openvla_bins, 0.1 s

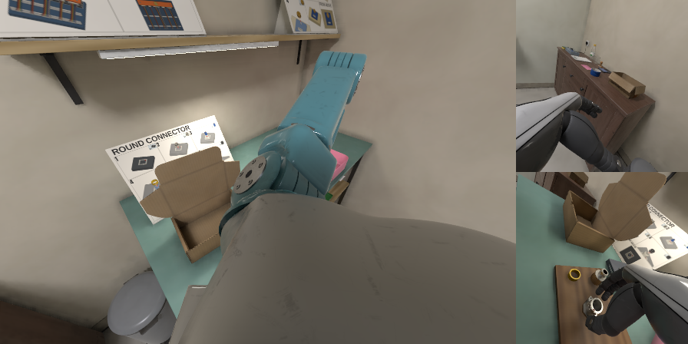R 108 81 731, 0 77 63, -99 -10 11, 39, tips 15 20 124, 24 74 125, 6 74 126. L -350 484 70, -31 -10 94, 90 -36 26, 96, tips 15 12 123, 21 -106 124, 4 -106 125. Base. Head -86 39. Camera 564, 0 -77 -63

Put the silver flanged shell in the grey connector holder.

128 128 129 128 128 128 104 128 128 128 128 128 128 128 128 128 128 128 128 128 128 128 255 128 128 128 128 128 128 128 128 128 128 128 128 128 128
